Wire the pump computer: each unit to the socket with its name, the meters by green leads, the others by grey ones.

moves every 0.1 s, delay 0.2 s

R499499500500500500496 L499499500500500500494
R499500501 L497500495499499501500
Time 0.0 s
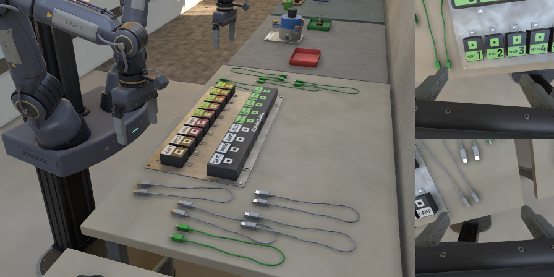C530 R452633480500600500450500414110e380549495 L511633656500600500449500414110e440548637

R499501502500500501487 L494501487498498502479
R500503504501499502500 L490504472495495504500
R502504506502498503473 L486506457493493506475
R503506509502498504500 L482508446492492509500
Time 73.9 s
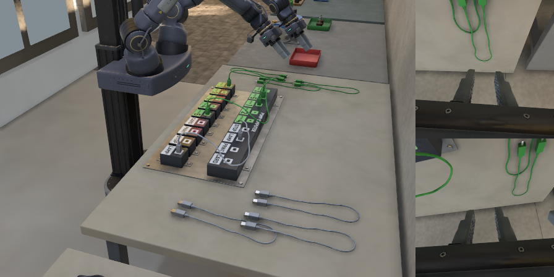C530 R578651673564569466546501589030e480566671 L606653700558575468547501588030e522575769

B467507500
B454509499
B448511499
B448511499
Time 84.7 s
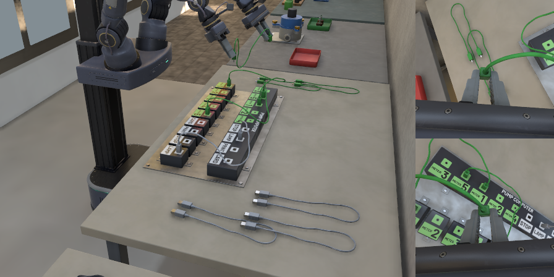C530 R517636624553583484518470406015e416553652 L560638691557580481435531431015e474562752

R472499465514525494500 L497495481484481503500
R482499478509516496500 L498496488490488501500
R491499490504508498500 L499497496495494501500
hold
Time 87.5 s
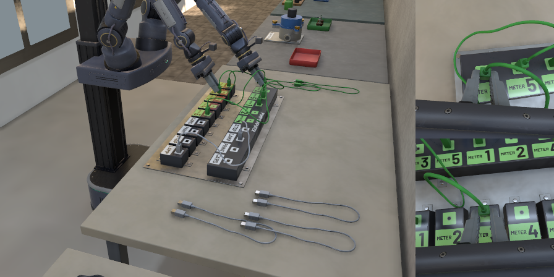C530 R505672632555582482467501406015e432557656 L553673652556576466449499414015e475587722

hold
hold
hold
R500500501 L499500501499500498500
R500503502 L499501500497501494500
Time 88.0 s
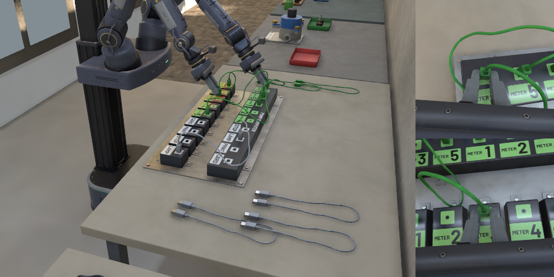C530 R505674632555582482467501405015e434558655 L555673651556576466449499414015e478589722

R499505502 L499503501496501494500
R499505501 L499504501
R500505501 L499505502
R500505501 L499505501
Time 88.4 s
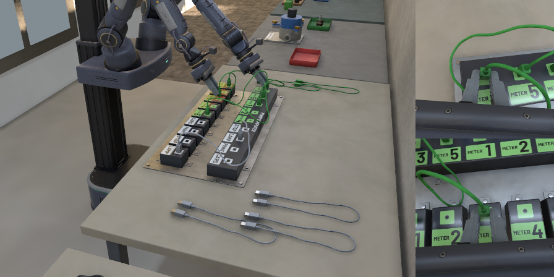C530 R505675632555582482467501405015e436559655 L555674651559571463448499415015e474589720

R500506501 L500505500
R500507501 L500507500500500500500
R500508501 L500508500
R500510501 L500510500
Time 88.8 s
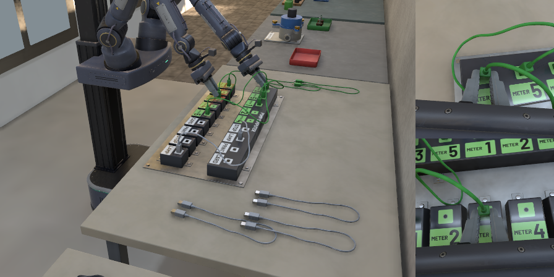C530 R505676632555582482467501405015e437560655 L555676651560571463448499415015e473590718

R500511501 L500512500
R500510501 L500514500
R500512501 L500516500
R500515501 L500518500
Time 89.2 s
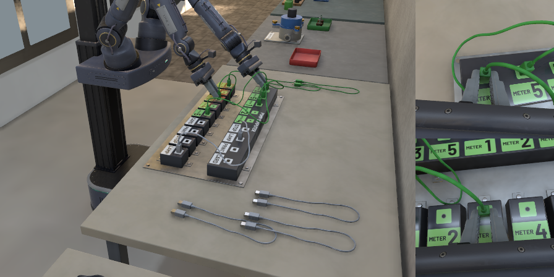C530 R505678632556581481467501406015e439561655 L555676651561570462448499415015e473591717

R500517501 L500521500
R502501499500500501500 L501501499500500501500
R501501500501500502500 L501501499501500502500
R500501500501500502500
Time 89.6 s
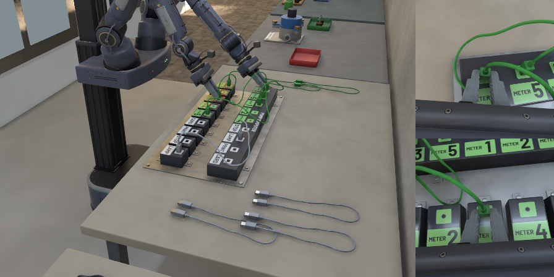C530 R505678632557580481467501406016e440562655 L555677651562568461448499415015e472592716

hold
hold
hold
L500500500500500501500
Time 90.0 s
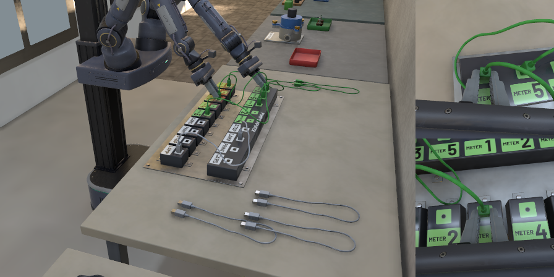C530 R505678632556581481467501405015e438561655 L555677651561570463448499414015e473591717

R500501501500500501500 L500501499503500504500
L500501499505500508500
L500502500504500507500
L500505500
L499507500
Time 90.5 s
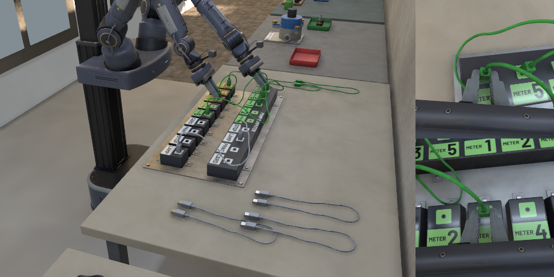C530 R505678632555581481467501405015e439561655 L555677651557575466449500414015e477591720

L499510500
L499512500
L499515500
L499515500
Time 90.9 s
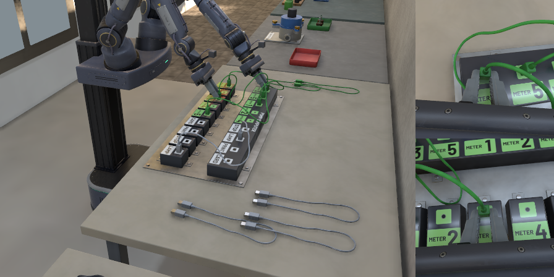C530 R505678632555581481467500405015e439561655 L555677651556576467449500414015e478592721

L499517500
L499519500
hold
hold
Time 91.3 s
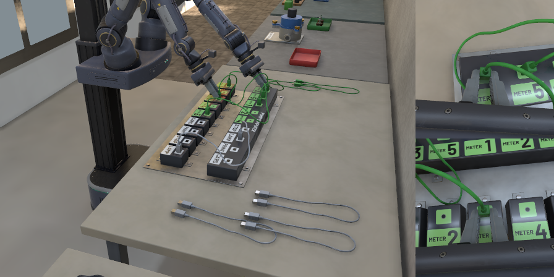C530 R505678632555581481467500406015e439561655 L555678651556575466449499414015e478592720

L499515500
L499511500
hold
hold
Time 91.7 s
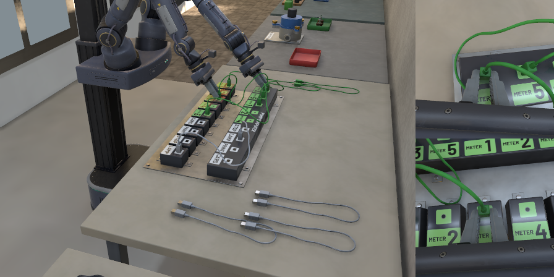C530 R505678632555581481467500406015e439561655 L555678651557575466449500414015e478592720

L499506500
L499502500
L499501500
hold
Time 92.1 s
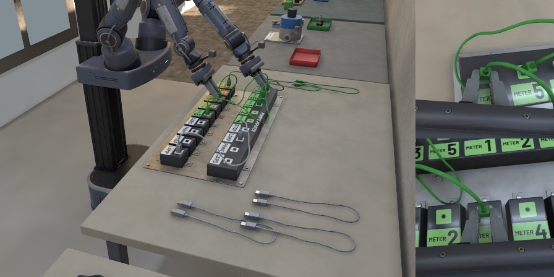C530 R505678632555581481467500405015e439561655 L555678651556576466449500414015e478592720

hold
R499499501 L499499501500500500500
hold
hold
hold
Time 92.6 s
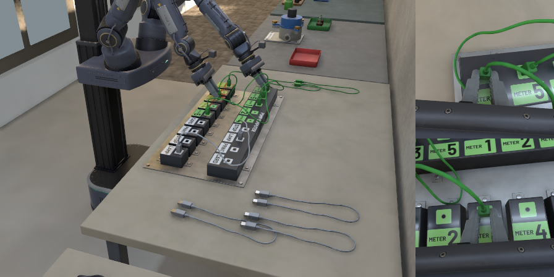C530 R505678632555581482467501405015e438561655 L555678651555576467449500414015e478592721

R499499501500500500515 L499499501500500500515
hold
hold
hold
hold
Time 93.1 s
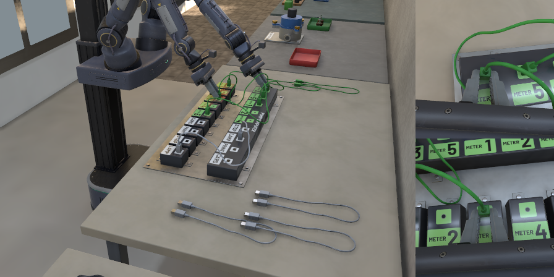C530 R505678632555582482467501405022e438561655 L555678651555577467449500414015e478592721

hold
R498497502 L498497502
R494490503 L495493504
R489477505501501502500 L490484507500499501500
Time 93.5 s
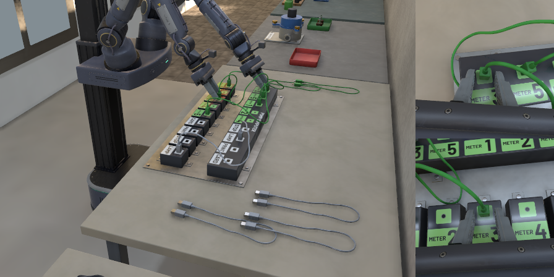C530 R505678632555582482467501405030e438561655 L555677651555577467449500414030e478592721

R486459507503503505500 L486471509501498503500
R492450509505504507500 L487460512502496505500
R510455511505502509500 L493456515504495508500
R533469512505500510500 L502462519505493510500
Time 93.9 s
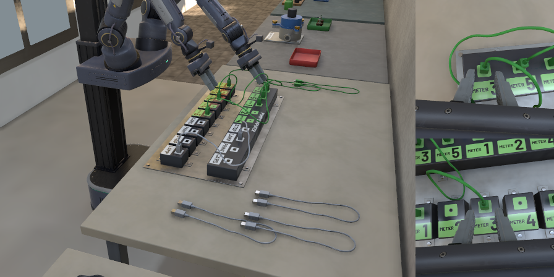C530 R501666634551584483465502406030e430555658 L551669653554578468450499413030e476585723

R555483514503497509500 L516474526505492510500
R566491516501496507500 L526484533505493510500
R568494517500497504500 L531489538505493510500
R561494516499499502500 L529492536504494509500
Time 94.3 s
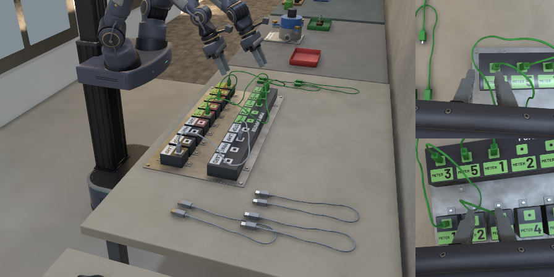C530 R517655638539591488466502406030e430554662 L554656662546586479459499409030e478579731

R544495511499500501500 L520496526503495506500
R528496507 L511497516502497503500
R511498502 L503498506
L501498502
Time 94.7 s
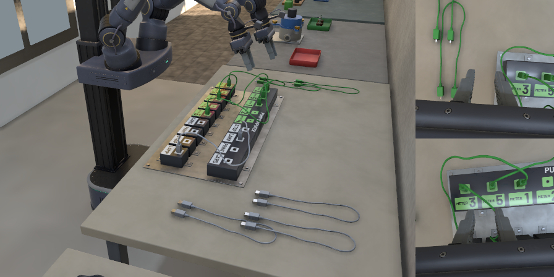C530 R538654644536593488467500405030e448564667 L564653674537592486466499406030e487583736

R499499500
hold
L499500501
hold
R499499500
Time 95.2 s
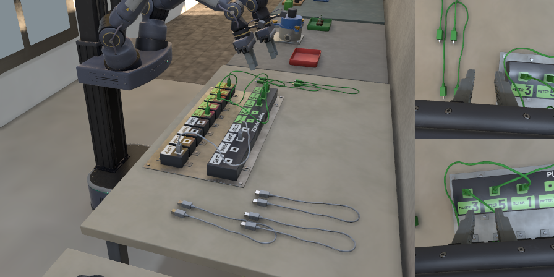C530 R541653644536592488467500406030e450565667 L565653676536592487467500406030e488584736

R499499499
hold
hold
hold
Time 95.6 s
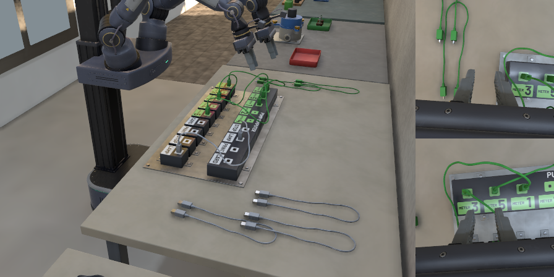C530 R541653644536592488467500406030e450565667 L565653676537592487467500406030e487584736

B502501500
B508507500
B519517500
B530527500
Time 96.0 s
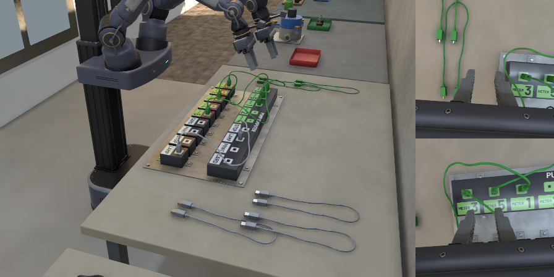C530 R541653644536592488467501406030e451565667 L566653676537592487467500406030e488584736

R502500503 B539535500
B544540500
B545542500
L497497500500500500500 B544540500
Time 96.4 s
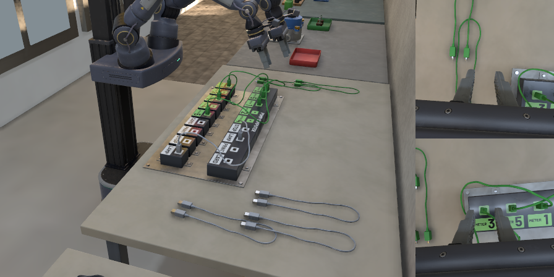C530 R558654651536592488467500405030e465566673 L583653683536592487467500406030e502585742

L498498501 B540536500
B533529500
B523520500
B510509500
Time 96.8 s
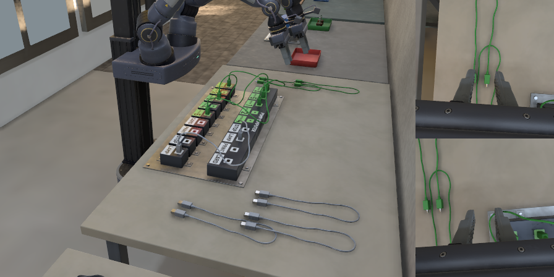C530 R580653660536592488467500406030e487565682 L604653692536592487467500406030e524584751

hold
hold
hold
hold
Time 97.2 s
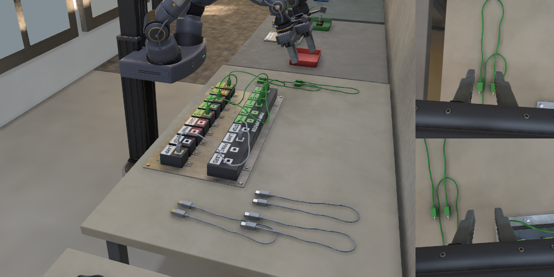C530 R584653662536592488467500406030e494565686 L609652694536592487467500406030e531584754

hold
hold
hold
L497506502
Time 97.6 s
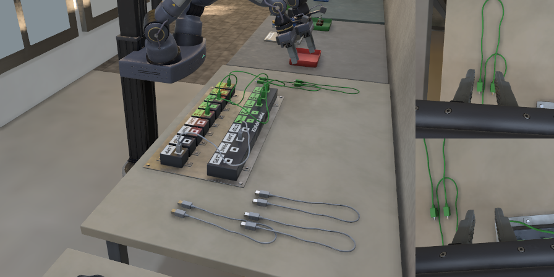C530 R585653662536592488467500406030e494565685 L609653694536592487467500406030e531585754

L495516504
L491531506
L488540507
L485547508
L486545508500499500500
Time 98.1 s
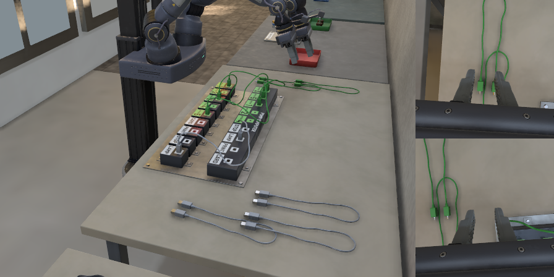C530 R585653662536592488467500406030e494565685 L607659695536592487467500406030e531584755

L489537507
L492523504
L496510502
L498502501
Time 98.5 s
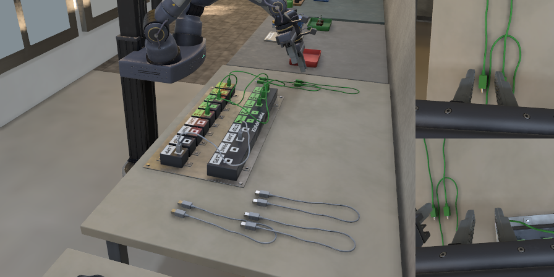C530 R585653662536592488467500406030e494565685 L603676697536592488468500405030e531586753

hold
hold
L496506502501500504500
L493514503503500508500
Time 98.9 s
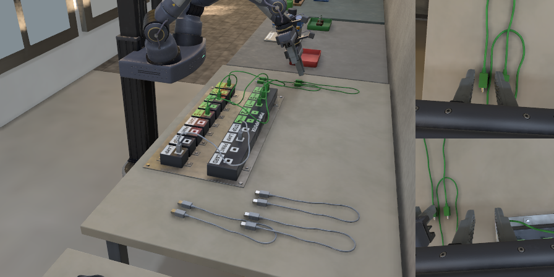C530 R585653662536592488467500406030e494565685 L601681698536592488468500405030e531587752

L493520503503500509500
L493520502502500508500
L496515502501501505500
L498509501
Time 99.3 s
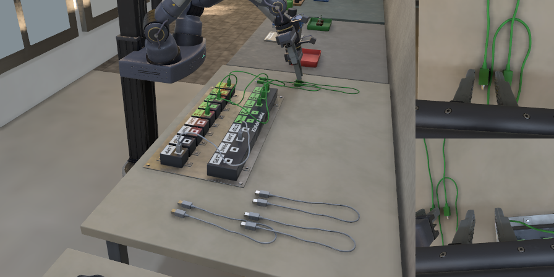C530 R585653662536592488467500406030e494565685 L599687698527596491468500405030e534591752

L499505500500500500500
L499502500500500500470
hold
hold
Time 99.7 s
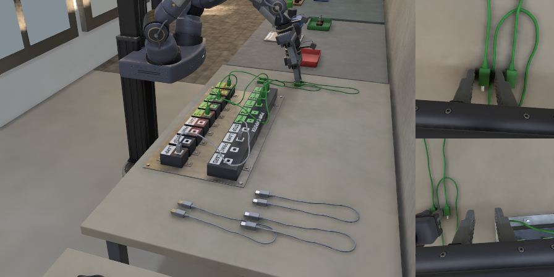C530 R585653662536592488467500406030e494565685 L599691698524597491468500405030e536595752

hold
hold
hold
L499500501
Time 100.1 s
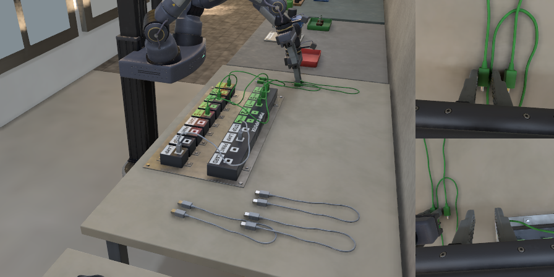C530 R585653662536592488467500406030e494565685 L599691698524597491467500406017e536595752

hold
L499498502
L495492503
L490485506
L480480511
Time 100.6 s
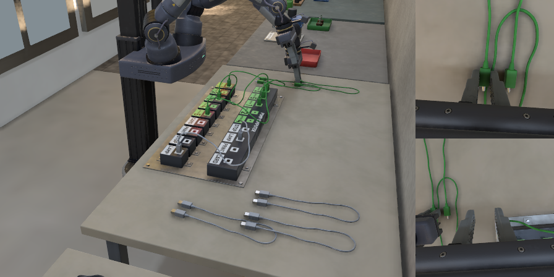C530 R585653662536592488467500406030e494565685 L598690699524597491467500405015e536595752

L470480518
L457486525
L446494531
L441498534
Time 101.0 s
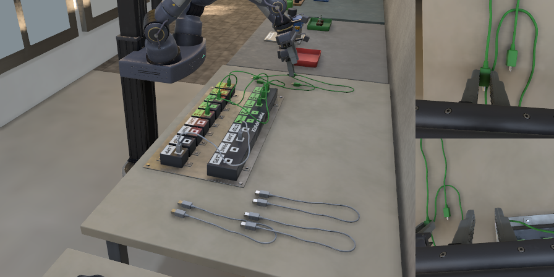C530 R585653662536592488467500406030e494565685 L591684703524597491467499405015e531584755

L440499534
L444501533
L448505531
L462511522
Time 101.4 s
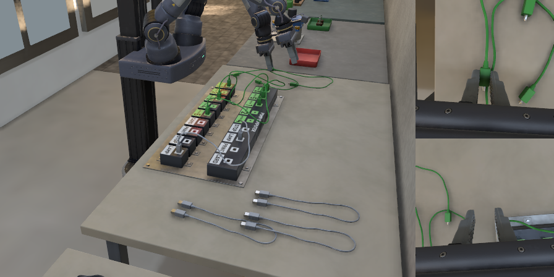C530 R585653662536592488467500406030e494565685 L565682717524597491467499406016e519568760

L476517514
L487517508
L491514505500500500512
L495508503
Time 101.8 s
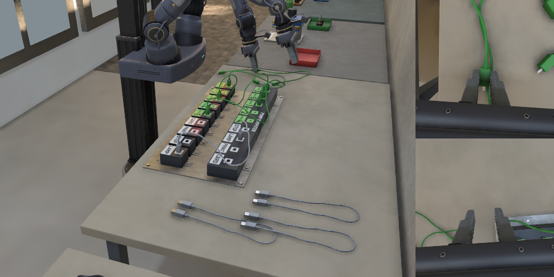C530 R585653662536592488467500406030e494566685 L552688725524597491467500405016e511563759

hold
L499500501
L499500501501500501500
L501500500504500508500
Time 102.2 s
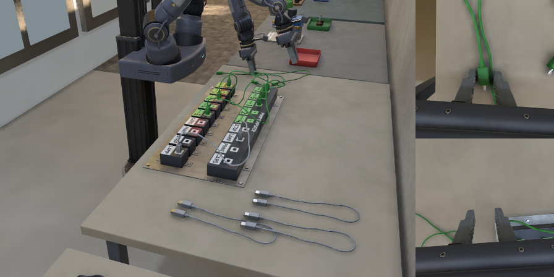C530 R585653662536592488467500406030e494565685 L550691726524597491467500405028e510564756

L503500499506500517500
L505500500509499526500
L503499500511499533500
L500497500512500536500
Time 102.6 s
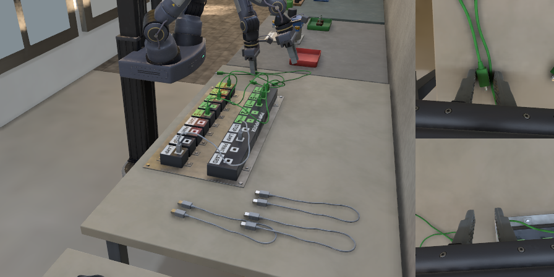C530 R585653662536592488467501406030e494565685 L551691726508600497468500405028e518566761

L498496500512500536500
L497496501512500535500
L496497502512500535500
L496497502511501530500
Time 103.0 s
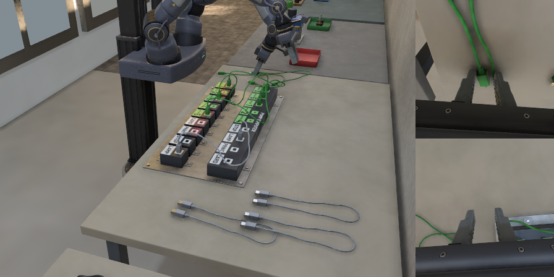C530 R585653662536592488467500406030e494565685 L552690725459590514468500405028e537583765

L497498502509501523500
L497499502505500513500
hold
hold
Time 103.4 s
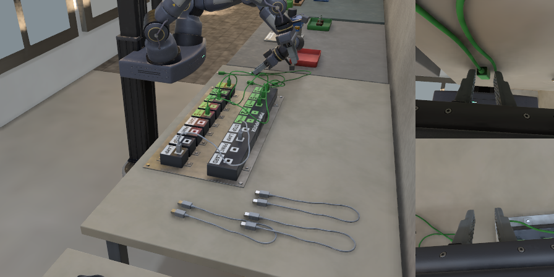C530 R585653662536592488467500406030e494565685 L551689726428565524468499405028e546607760

hold
hold
hold
L499500499
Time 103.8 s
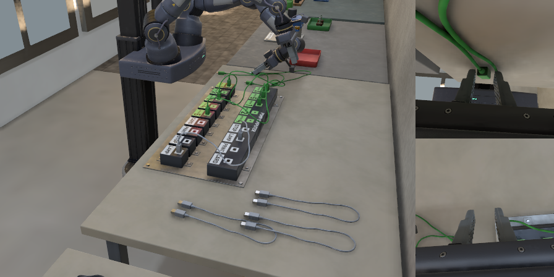C530 R585653662536592488467500406030e494565685 L551689726427564524468499405028e546610759

hold
hold
hold
hold
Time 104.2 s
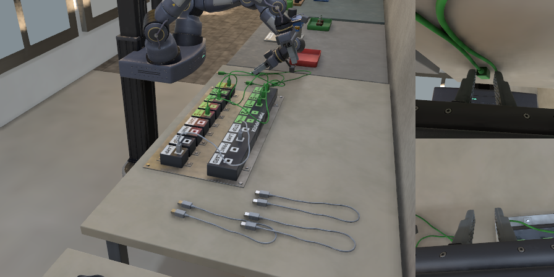C530 R585653662536592488467500406030e494565685 L551689725427564524468500405027e546611759

L498500500500492500500
L497501500500483500500
L497501501500479499500
L498501501500480499473
L499501502500487500500
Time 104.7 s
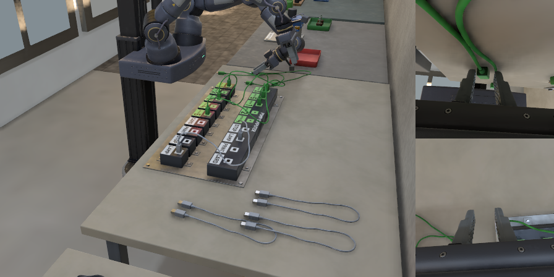C530 R585653662536592488467500406030e494565685 L550689725424564514482500402028e547609762

L500501502500495500500
hold
hold
L499501502501500499500
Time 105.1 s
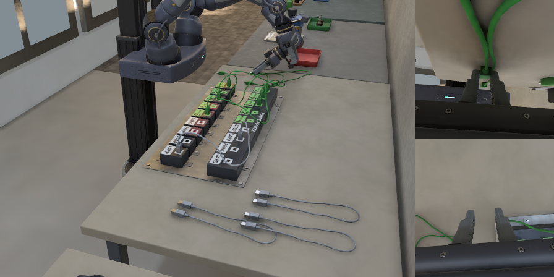C530 R585653662536592488467500406030e494565685 L550689725423564502497499400016e549605768

L500500502
R500501502 L503493503501500498500
R502504505 L507484505500500495500
R506513515 L516470509500499490500
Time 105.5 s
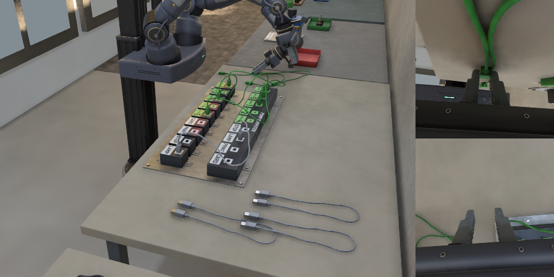C530 R585653662536592488467500406030e494565685 L550689725423564502497500400015e549605768

R511523524 L524459514500499485500
R516534534 L531452517500499482500
R519538539 L534452518500499481500
R520541541499499499500 L537452519500499480500
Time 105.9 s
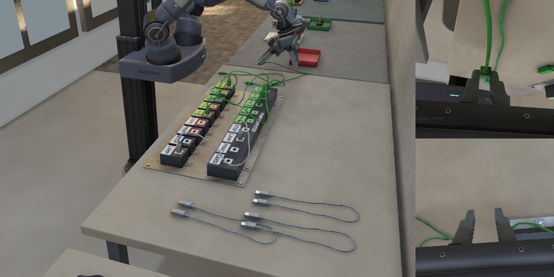C530 R587659668536592488467500406030e498568688 L556678729432573501499501400015e546593772

R519537537 L538455520500499479500
R514530529 L543464523500499479500
R509518520 L547477526500499480500
R504509510 L552489528500499480500
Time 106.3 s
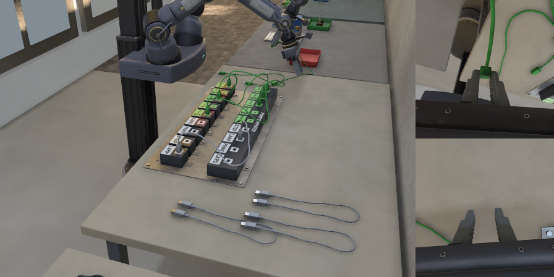C530 R596677685537592487468500405030e508578698 L574657738459591500501501400015e538577779

L551496527500499481500
L539499521500499485500
L527500514500500490500
L512500507500500495500
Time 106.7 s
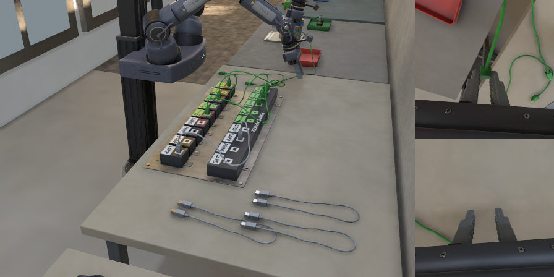C530 R598681689537592487468500405030e511583702 L594653749485599500502500400015e536573784

hold
L499499500
hold
hold
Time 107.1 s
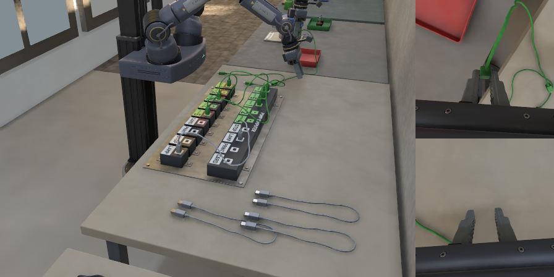C530 R598680689537592487468500405030e511583702 L599653752491600500503500400015e537573785

R495499501499496503500
R491500503498492507500
R484500505496484514500
R477501506494478520500
R473500507494473523500
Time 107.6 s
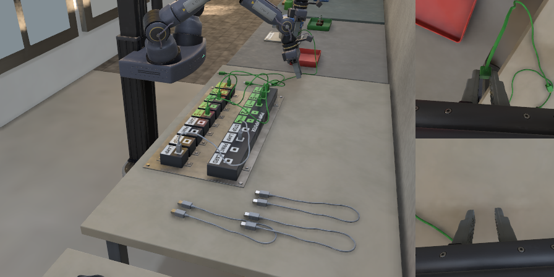C530 R596681689532594488476496403030e511582701 L600653752491600500503500400015e537573785

R472500508495472524500
R471500507496472525500
R470500507496472526500
R472499506497473525500
